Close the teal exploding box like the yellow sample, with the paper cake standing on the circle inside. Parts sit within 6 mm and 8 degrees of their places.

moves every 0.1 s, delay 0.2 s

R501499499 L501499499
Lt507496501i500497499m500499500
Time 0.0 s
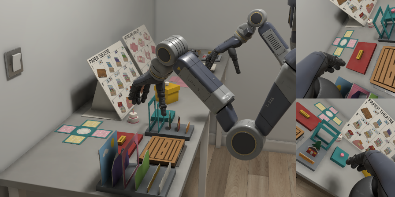C520 R572606625500600500404500527096t515488623i521606624m504606625r487607622l472604602e643613601 L501608534501600505557503418096t515512623i521394624m504394625r487393622l472396602e560608476

Lt537474501i501491496m500491499r500496499
Lt557443487i503475486m500478495r499487495l497496497
Lt549419467i505470479m500461483r497472485l494491493
Lt509413453i504473478m500465479r496470480l490484486
Lt485440464r496480484l491484485
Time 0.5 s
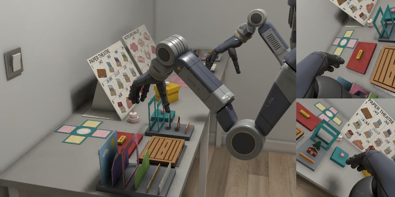C520 R572605625500600500404500527096t515488623i521606624m504606625r487607622l472604602e643613602 L501608534501600505558503418073t575459611i524373613m504369619r486378616l469393601e560608476

Li501495495m501492492r498491492l495492492
Lt488491496i501498497m501500500l498498497
L501500499t496504507i502506505m500525518r500511509l499502501
Lt491511513i502516512m500582518r503558522l502526513
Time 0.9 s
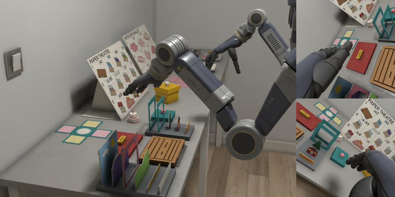C520 R572605625500600500404500527096t515488623i521606624m504606625r487607622l472604602e643613602 L501608534501600505558503418029t560399576i526362603m505348603r483357600l462382591e560608476

Lt484517515i503518513m501606477r506598494l511566504
Lt478515510i502519510m501577440r507586451l516576471
Lt482509504i501511504r502543440l511548450
Lt491506502i500506501l507514464
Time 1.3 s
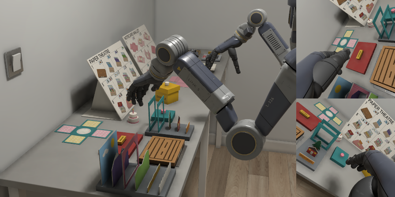C520 R572605625500600500404500527096t515488623i521606624m504606625r487607622l472604602e643613602 L501608534501600505557503418000t542415593i529385620m505458589r489456596l471450595e560608476

Lt497503500i500503500l503500487
Lt500503501i500499499l501500497
Rt507504501i500503499m500501500 Lr500500498
Rt537527501i501509496m500509499r500504499 Lt500502501l500500498
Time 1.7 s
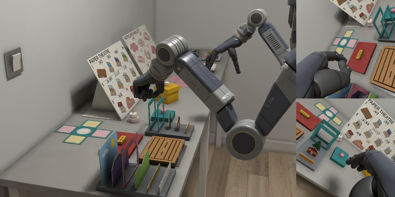C520 R572605625500600500404500527096t515488623i521606624m504606625r487607622l472604602e643613602 L501608534501600505557503418000t533420594i529392622m505460564r490463560l478464558e560608476

Rt558557487i503525486m500522495r499513495l497504497 Ll500500498
Rt549581466i505530479m500538483r497528485l494509493
Rt509586453i504527478m500535479r496530480l490516486 Ll500499499
Rt485560464r496521484l491516485
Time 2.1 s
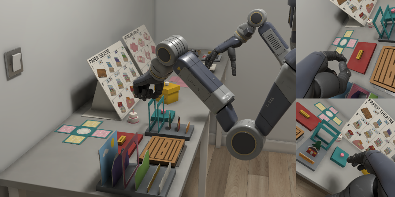C520 R572605625500600500404500527073t574542611i524627613m504631619r486622616l469607601e643613602 L501608534501600505557503418000t533422595i529390621m505460564r490463558l478464556e560608476

Ri501505495l495508492 Ll500499499
Rt489510494i501502497m501500500r499502498l498502497
Rt495498506i502494505m501470520r501488510l499498501
Rt491489514i502484512m501415515r503444521l502474513
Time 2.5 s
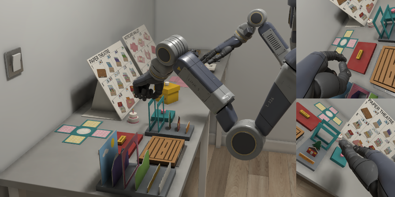C520 R572605625500600500404500527030t561600576i526639603m504652604r482643600l462619590e643613602 L501608534501600505557503418000t533422595i529390621m505460564r490463558l478462555e560608476

Rt484482517i503482513m501395472r506404495l511434504
Rt478484511i502481510m501426443r507413453l516424471
Rt483488507i501489504r501455440l511452450
Rt491495502i500494501r500491465l507486464
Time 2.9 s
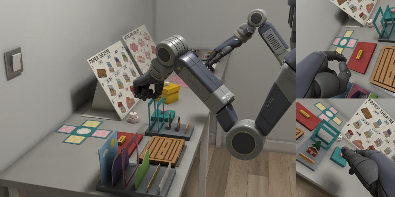C520 R572605625500600500404500527000t546588592i528618619m505549601r490560611l470567603e643613602 L501608534501600505557503418000t533422595i529390621m505460564r490463558l478462554e560608476

Rt497498499i500497500m500500493r501501488l503500487
Rt500498499i500501499m500501495r501501495l501501495
R500500499r501501497l500501496
R497499497501499500500t500498500
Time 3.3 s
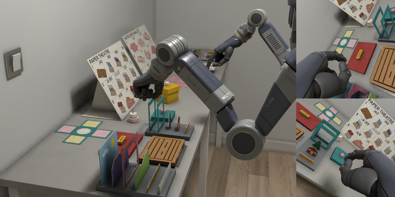C520 R572605625500600500404500527000t533580594i529608622m506539566r490537560l478537557e643613602 L501608534501600505557503418000t533422595i529390621m505460564r490463558l478462554e560608476

R492497494502498500500t499499500e500496511
R486495491504497499500e499492519
R480494486505496499500e497488525
R475493480506495500500e494485530
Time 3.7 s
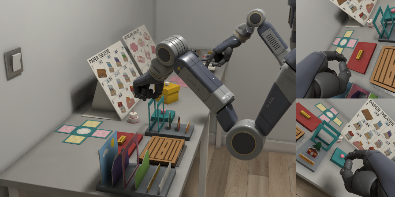C520 R570605624501600502403500525000t533578594i529610621m506540564r490537559l478537555e642611606 L501608534501600505557503418000t533422595i529390621m505460564r490463558l478462554e560608476

R472492475507493501500e489481535
R469492468508491502500e483477538
R469493461508490503500e477472539
R471494455508489505500e471466537
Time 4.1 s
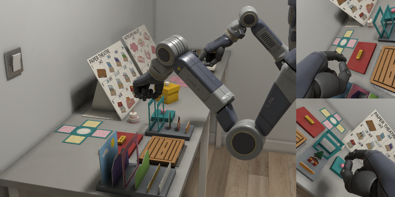C520 R558602615500599512401498516000t533578594i529610621m506540564r490537559l478537555e637603621 L501608534501600505557503418000t533422595i529390621m505460564r490463558l478462554e560608476

R474495450507488506500e465462535
R479497446506487506500e458460530
R484499444506485507500e453458523
R490500444504485507500e451455516
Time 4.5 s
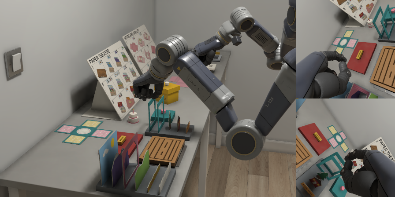C520 R545600596491597523400491498000t533578594i529610621m506540564r490537559l478537555e621586636 L501608534501600505557503418000t533422595i529390621m505460564r490463558l478462554e560608476

R496502446503485506500e451454510
R501504450502485506500e454455502
R505505455501485505500e458457496
R508505461500486504500e463460491
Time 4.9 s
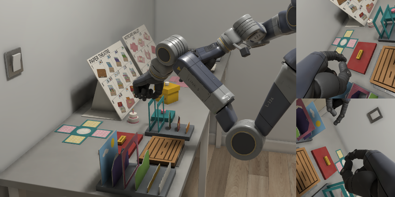C520 R541600572476594526405482474000t533578594i529610621m506540564r490537559l478537555e599566640 L501608534501600505557503418000t533422595i529390621m505460564r490463558l478462554e560608476

R509504468500488503500e468464488
R509504474500490502500e474469489
R508503480500492501500e480475489
R507502486500495501500e485483491
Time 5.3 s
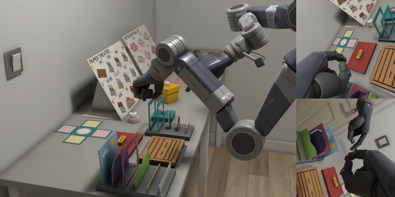C520 R544602556466592521413477456000t533578594i529610621m506540564r490537559l478537555e584551635 L501608534501600505557503418000t533422595i529390621m505460564r490463558l478462554e560608476

R505501492499497501500e493488495
R503500496499498500500
R502500499
hold
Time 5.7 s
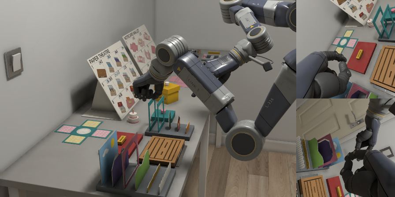C520 R546603551463591518417476450000t533578594i529610621m506540564r490537559l478537555e580545632 L501608534501600505558503418000t533422595i529390621m505460564r490463558l478462554e560608476

hold
hold
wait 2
R501499499
R502499499
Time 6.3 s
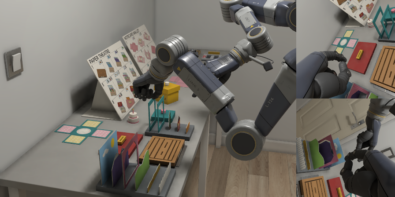C520 R546603551463591517417476450000t533578594i529610621m506540564r491537559l478537555e580545632 L501608534501600505557503418000t533422595i529390621m505460564r490463558l478462554e560608476

hold
hold
L500499497500500501500
L498499486502500507500
L496500475504500513500
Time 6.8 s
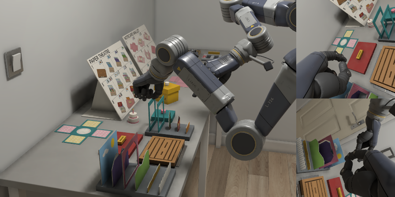C520 R546603551463591517417476450000t533578594i529610621m506540564r490537559l478537555e580545632 L501608534501600505557504418000t533422595i529390621m505460564r490463558l478462554e560608476

L496500469505500515500
L495500468505500515500
L494500468504500515500
L494500469504500516500
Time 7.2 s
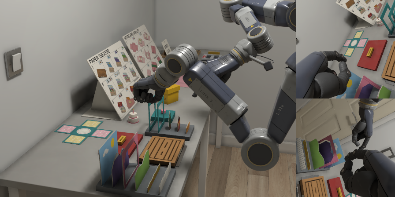C520 R546603550463591517417476450000t533578594i529610621m506540564r490537559l478537555e580545632 L498608522480597511555521419000t533422595i529390621m505460564r490463558l478462554e572614471

L495501470504500516500
L495501471504500514500
L497500482503500509500
hold
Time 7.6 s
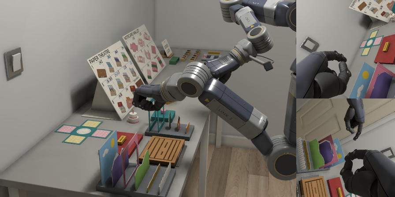C520 R546603551463591517417476450000t533578594i529610621m506540564r490537559l478537555e580545632 L494608509458589517548537421000t533422595i529390621m505460564r490463558l478462554e585618469

L501500500
hold
hold
hold
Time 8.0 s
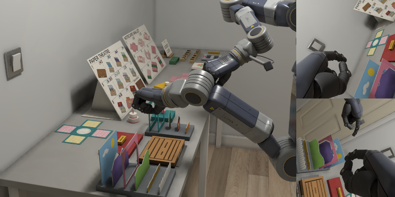C520 R546603551463591517417476450000t533578594i529610621m506540564r490537559l478537555e580545632 L494608507456588518547540421000t533422595i529390621m505460564r490463558l478462554e587619469

L502499500
L502499500
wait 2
B502499500
B506495500
